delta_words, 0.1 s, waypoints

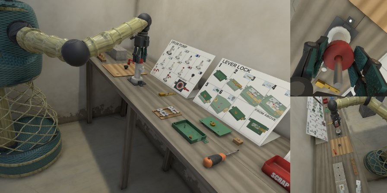R 9 339 1176, 0 100 -1, 65 1 76, 49. Camera 1348, 6 45 89, 99 -13 0

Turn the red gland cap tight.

R right 0 cw 47 tipright 1 close 6
